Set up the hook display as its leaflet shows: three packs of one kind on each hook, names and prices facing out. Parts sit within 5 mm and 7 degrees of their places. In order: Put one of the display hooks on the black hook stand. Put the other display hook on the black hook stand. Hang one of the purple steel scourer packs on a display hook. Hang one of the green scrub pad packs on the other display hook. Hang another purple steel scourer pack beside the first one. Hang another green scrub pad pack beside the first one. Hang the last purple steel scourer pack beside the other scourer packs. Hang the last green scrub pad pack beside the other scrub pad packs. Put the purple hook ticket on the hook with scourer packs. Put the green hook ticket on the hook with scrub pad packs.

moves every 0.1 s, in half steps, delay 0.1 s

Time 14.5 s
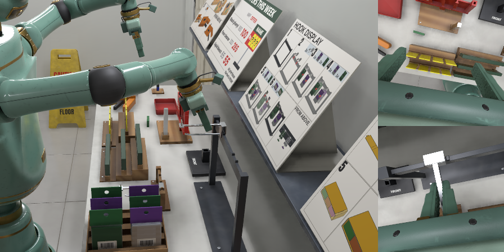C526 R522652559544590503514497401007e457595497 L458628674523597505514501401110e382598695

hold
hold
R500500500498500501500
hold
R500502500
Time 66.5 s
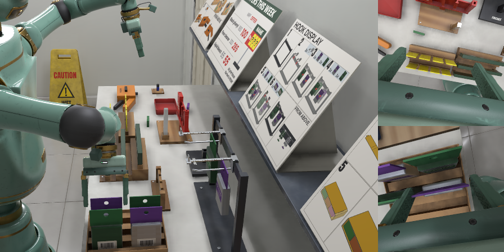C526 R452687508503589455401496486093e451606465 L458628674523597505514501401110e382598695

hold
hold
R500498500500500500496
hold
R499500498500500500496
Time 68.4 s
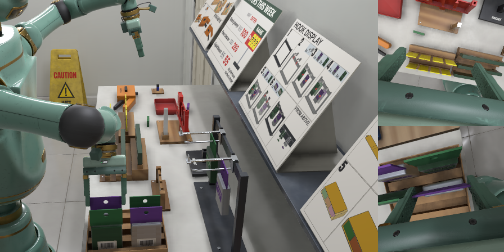C526 R452685508503590456401496485083e450605465 L458628674523597505514501401110e382598695

R501468502
R500462500
R499456498
R499448498
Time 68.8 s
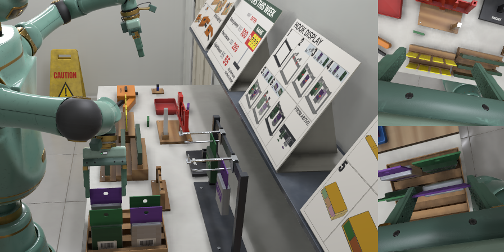C526 R452677508503590456401496485083e449599464 L458628674523597505514501401110e382598695

R497440499
R497432499
R497428499
R499426498
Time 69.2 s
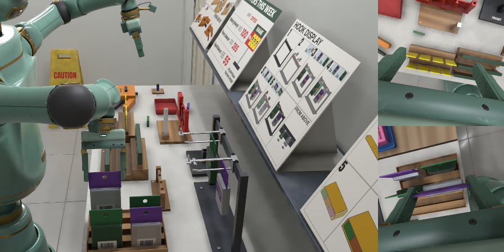C526 R452663508503590456401497485083e446590462 L458628674523597505514501401110e382598695

R501430497500498500500
R506438498500496500500
R513452501498488501500
R525470503498478501500
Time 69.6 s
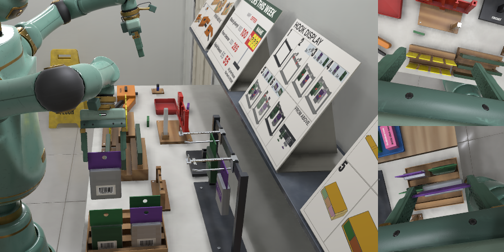C526 R454650508505590456402496481083e442582461 L458628674523597505514501401110e382598695

R534484504499472498500
R536492504499466498500
R536496504500464500500e497502493
R538496505502464499500e497506493
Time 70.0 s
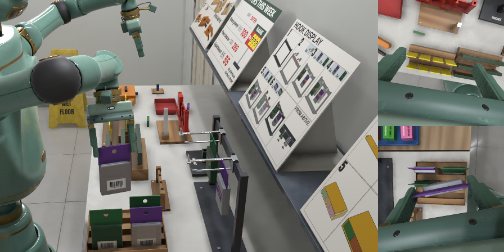C526 R461647508516589458410496457083e441580460 L458628674523597505514501401110e382598695

R538498505500464500500e495498493
R539500507500462500500
R539498507499462498500
R539498507501464497500
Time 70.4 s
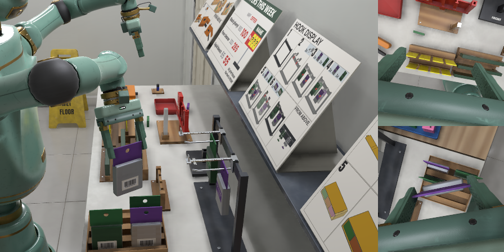C526 R470647510527589464425496434083e440580459 L458628674523597505514501401110e382598695

R538498505502464499500
R536498506500462500500
R536500506500462500500
R534502506500464500500
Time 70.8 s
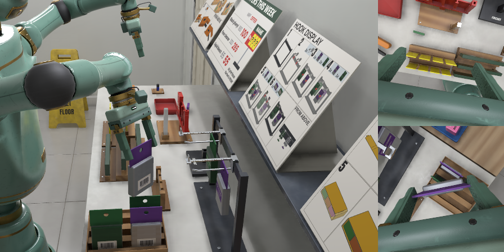C526 R479647511536590473447496415083e438581456 L458628674523597505514501401110e382598695

R534502506500464500500
R536502506502464499500
R536504506502462499500
R534502506499462498500
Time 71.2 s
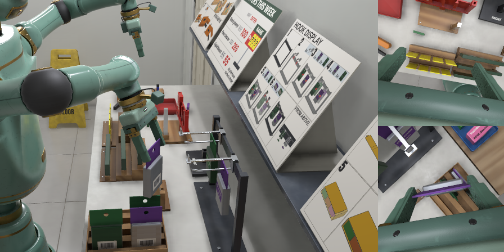C526 R487648512541590485473496404083e438584453 L458628674523597505514501401110e382598695

R534502506499464498500
R535502508502464499500
R533506507502464499500
R530508506500468500500
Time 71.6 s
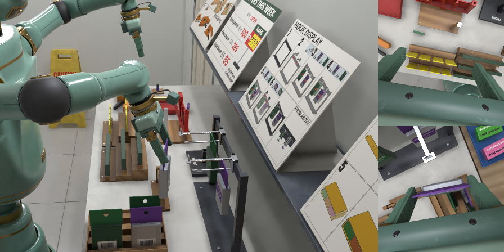C526 R495649514544590497500497400083e437587452 L458628674523597505514501401110e382598695

R523514504500474500500
R516526503500484500500
R511534500499492498500
R506540500
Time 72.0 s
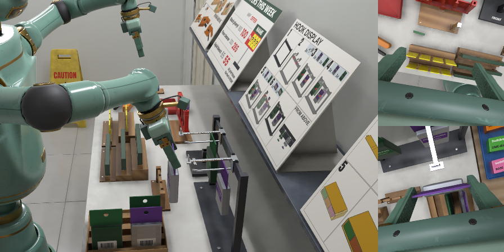C526 R499655514544590503514496401083e439590452 L458628674523597505514501401110e382598695

R505540502
R509536501
R514526503
R522512502
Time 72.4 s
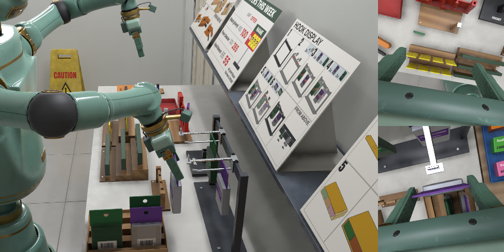C526 R502662515544590503514496401083e441594453 L458628674523597505514501401110e382597695

R526504505
R526500505
R523498504
R518498502
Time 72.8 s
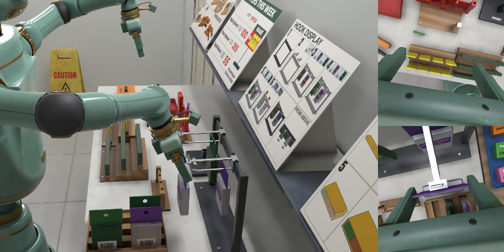C526 R507663516544590503514496401083e443595456 L458628674523597505514501401110e382597695

R509498501
hold
hold
R502500499
R508500499
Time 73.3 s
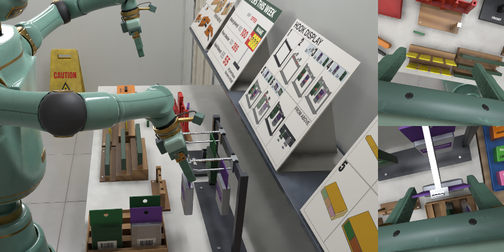C526 R509663516545589503514496401083e444595457 L458628674523597505514501401110e382597695

R511502500
R513502501
R513502501
R511502502
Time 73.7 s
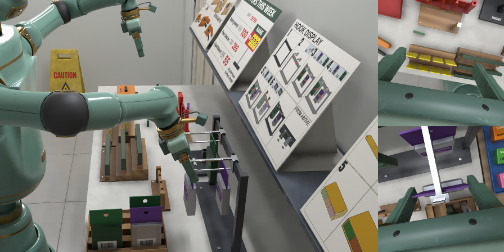C526 R512664516544590503514496401083e445595458 L458628674523597505514501401110e382597695

R511502502502500499500
R513500501
R513500501
R516500503
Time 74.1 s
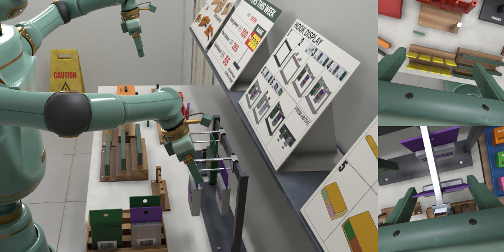C526 R514664517545589503514497401083e446596460 L458628674523597505514501401110e382597695

R520498503
R525498503
R527500505
R529498504
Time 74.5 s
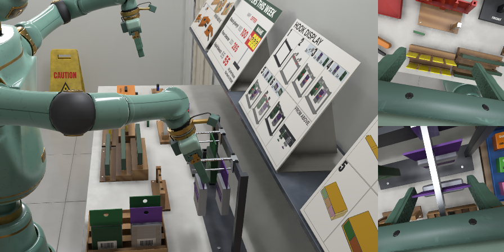C526 R519664517544590503514497401083e448597463 L458628674523597505514501401110e382597695

R527498505
R525498503
R518500502
R509500501
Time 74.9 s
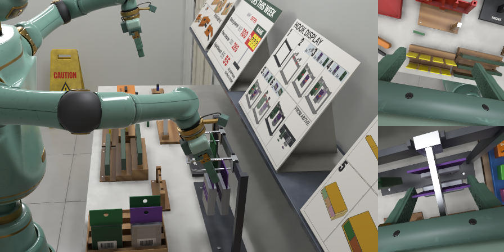C526 R525664518544590503514497401083e451598467 L458628674523597505514501401110e382597695

R503500501
R500500500
hold
hold
R500500500500500500514
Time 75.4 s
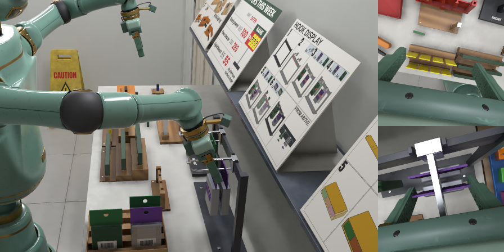C526 R526665519545589503514497401083e451598468 L458628674523597505514501401110e382597695

R500500500500500500510
hold
hold
hold
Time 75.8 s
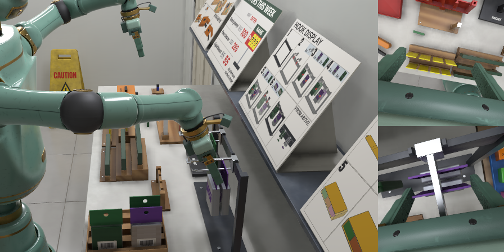C526 R526665519545589503514497401093e451598468 L458628674523597505514501401110e382597695

hold
hold
R495490498
R490480497
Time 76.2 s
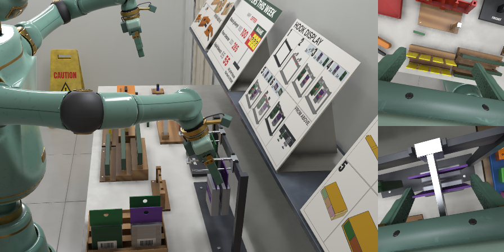C526 R526665519545589503514497401093e451598467 L458628674523597505514501401110e382598695

R483468496
R476460494
R473452495
R473450495
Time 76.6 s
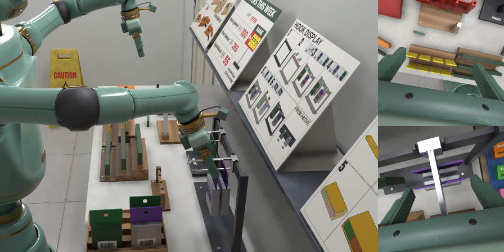C526 R522657518545589503514497401093e448593464 L458628674523597505514501401110e382598695

R473454495498504501500
R471460498498510501500
R471474496501518502500
R470486494501524502500
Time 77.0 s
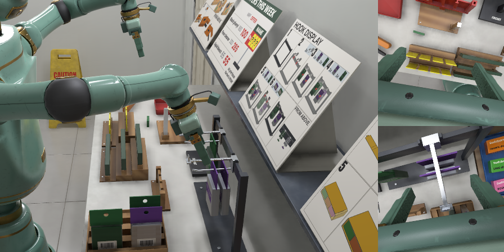C526 R516648517545589501509496400093e445588461 L458628674523597505514501401110e382597695

R472496493500530500500
R470498494500532500500
R470500494500534500500
R470502494500534500500
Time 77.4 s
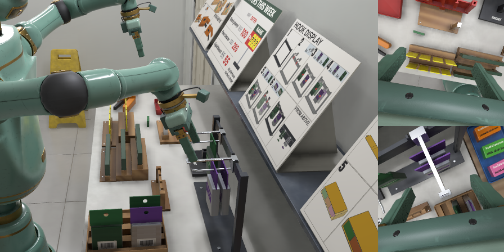C526 R510647515544589491486497401093e444585462 L458628674523597505514501401110e382597695

R470502494500534500500
R468502495500534500500
R471500496498534501500
R471500496499536503500
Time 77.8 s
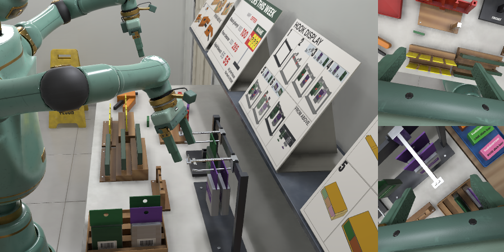C526 R503648514540589480461497408093e444583464 L458628674523597505514501401110e382597695

R470502494501536502500
R468504495500534500500
R468502495500534500500
R468502495500534500500
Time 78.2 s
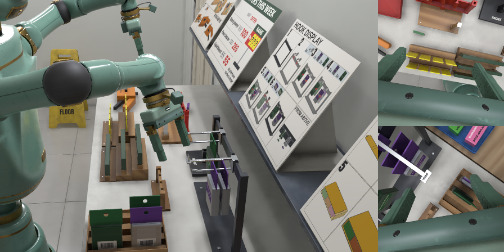C526 R496648513533589470438497422093e445582466 L458628674523597505514501401110e382597695

R471506496500534500500
R471512496500534500500
R473522495501532502500
R473530495501532502500
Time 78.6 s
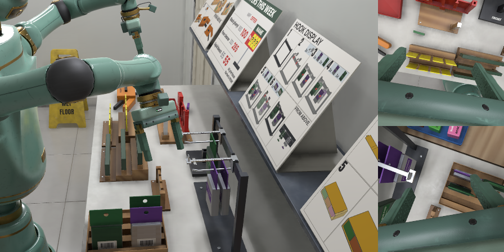C526 R490650513525589463420497441093e446582468 L458628674523597505514501401110e382597695

R475538497498532501500
R475546497498530501500
R473550497500530500500
R473548497500530500500
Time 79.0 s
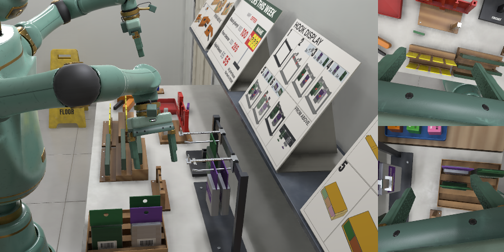C526 R484659512514589457408496461093e449588470 L458628674523597505514501401110e382598695

R474546499500528500500
R478544500500524500500
R483544500502520499500
R489542498502514499500
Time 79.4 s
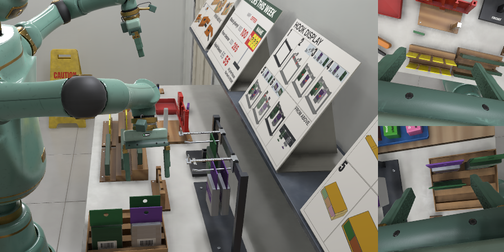C526 R479670512506589455402497481093e452594471 L458628674523597505514501401110e382597695

R493538498
R494536500500502500500
R496536500
R499536498
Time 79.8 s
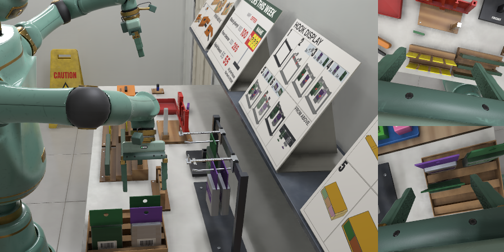C526 R478678512503589455401497486093e453600472 L458628674523597505514501401110e382597695

R499534498
R500530500
R498522501
R497514499
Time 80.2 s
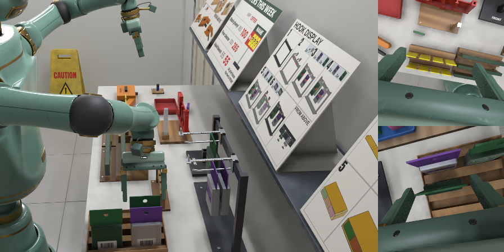C526 R478686512503589455401497486093e454604473 L458628674523597505514501401110e382598695

R499508498
hold
hold
hold
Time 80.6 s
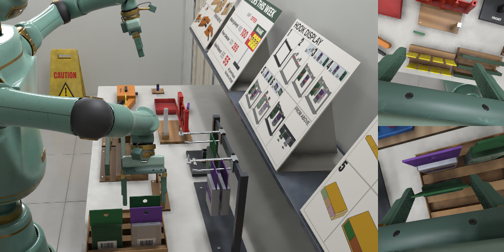C526 R478687512504590456401497486093e454604473 L458628674523597505514501401110e382597695

R498498501500500500496
hold
R500498500500500500496
hold
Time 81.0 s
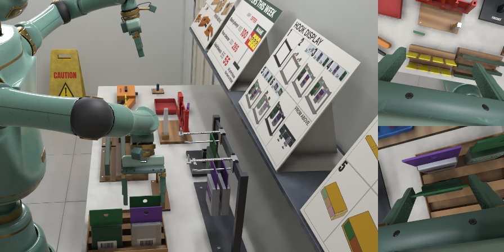C526 R478687512503589456401497486085e454604473 L458628674523597505514501401110e382597695

R499500498500500500496
hold
R497500499500500500496
hold
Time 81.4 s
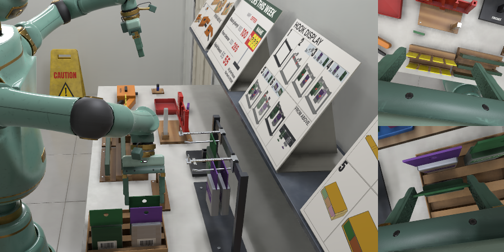C526 R478687512504590456401497486083e454604473 L458628674523597505514501401110e382597695

R500500500500500500496
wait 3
R500494500
R500486500
R500478500
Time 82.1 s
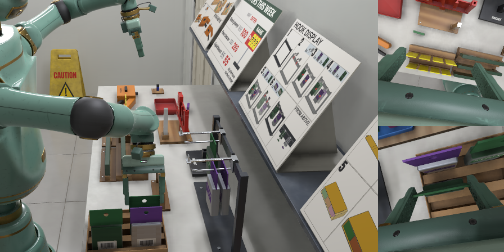C526 R478686512504590456401497485083e454603473 L458628674523597505514501401110e382598695

R498472501
R498466501
R501464502
R500462504
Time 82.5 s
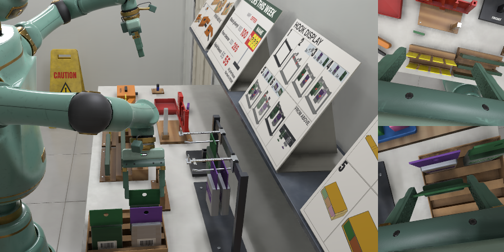C526 R478680512504590456401497486083e453599472 L458628674523597505514501401110e382597695

R497460510
R498456511
R499456513498498501500
R499458513500496500500
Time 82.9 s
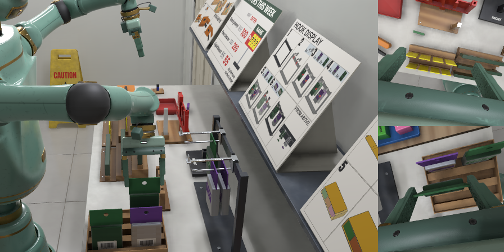C526 R478671514504590456401497485083e452593473 L458628674523597505514501401110e382597695

R499462515500492500500
R499472520500486500500
R503482525500478500500
R505490530500470500500
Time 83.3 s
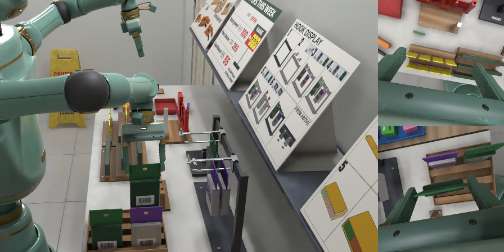C526 R478664518508589456403497477083e452589476 L458628674523597505514501401110e382597695

R504492533500466500500
R505494535500466500500
R506496534500466500500
R506498534500464500500
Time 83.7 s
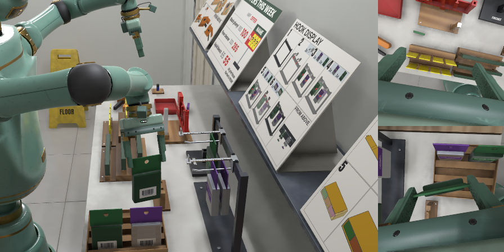C526 R479663525518589459412496453083e453587480 L458628674523597505514501401110e382597695

R506496534502464499500
R505496535502464499500
R504496533500464500500
R506496532500466500500e504504509
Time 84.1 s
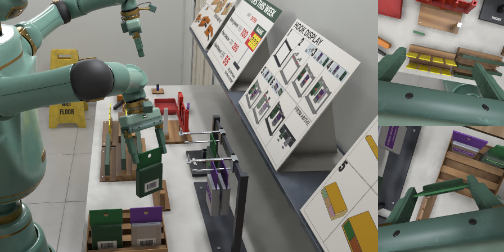C526 R481662532529589466428497431083e453586483 L458628674523597505514501401110e382597695

R508498531500466500500
R511502528500464500500
R512502527500464500500
R515500529502466499500
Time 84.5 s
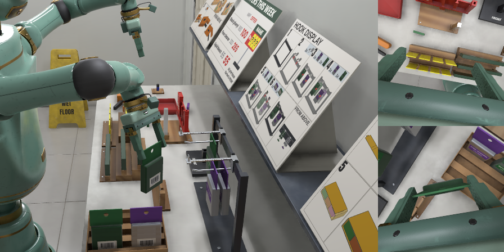C526 R483662539537589474449496414083e454587484 L458628674523597505514501401110e382597695

R515500529502466499500
R514500527500466500500
R514500527500466500500
R515502529500466500500
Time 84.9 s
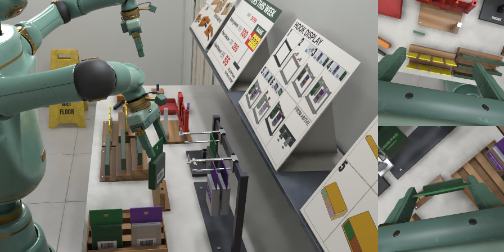C526 R487662545542589485473496404083e454587485 L458628674523597505514501401110e382597695

R515502529502466499500
R514500527502466499500
R514500527500466500500
R519500523500470500500
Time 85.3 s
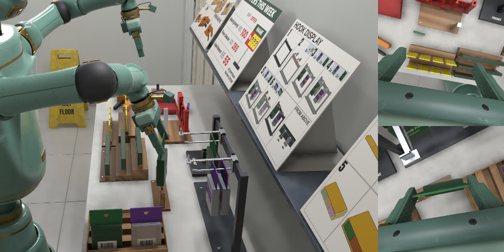C526 R490663551544589496499497400083e455589485 L458628674523597505514501401110e382597695

R524500519500478500500
R530500512500486500500
R533498509
R534498506502498499500
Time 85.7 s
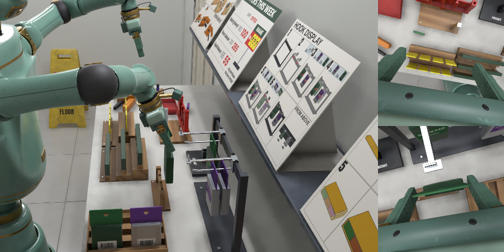C526 R496663555544590502513496401083e455591486 L458628674523597505514501401110e382597695

R533500507
R525500503
R517500500
hold
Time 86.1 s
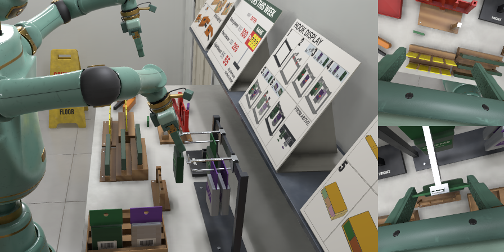C526 R503663556544590503514497401083e456592488 L458628674523597505514501401110e382597695

hold
R500498500
hold
hold
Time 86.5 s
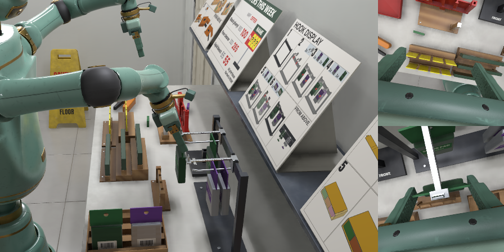C526 R504663556544590503514497401083e456592488 L458628674523597505514501401110e382597695

R501498502
R504498500
R507500502
R509500501
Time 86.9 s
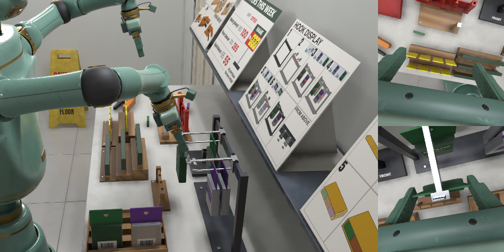C526 R504663556544590503514497401083e456593489 L458628674523597505514501401110e382597695

R511500500
R511500502
R511500502
R513500501
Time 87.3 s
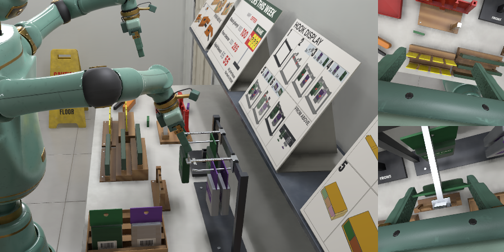C526 R507664557544590503514497401083e457593490 L458628674523597505514501401110e382597695

R514502503
R518502502
R522500502
R525498503
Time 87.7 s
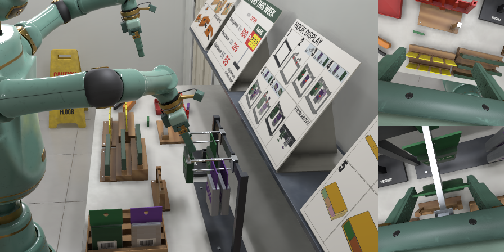C526 R511664557544590503514497401083e457595492 L458628674523597505514501401110e382597695

R527498505
R527498505500500500500
R525500503
R522500502
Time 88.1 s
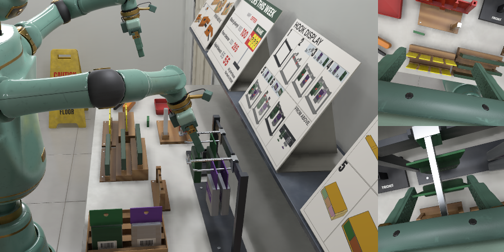C526 R517664558544590503514497401083e458596496 L458628674523597505514501401110e382597695

R515500501
R508500499
R504500499
R500500500
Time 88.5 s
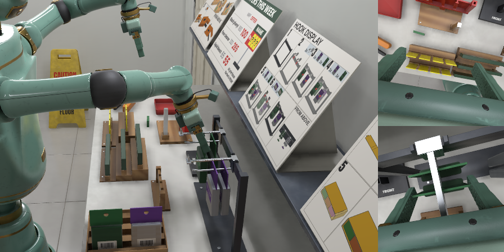C526 R520664559544590503514497401083e458597497 L458628674523597505514501401110e382597695

R500500500
hold
hold
R497500499500500500514
R497500499500500500510
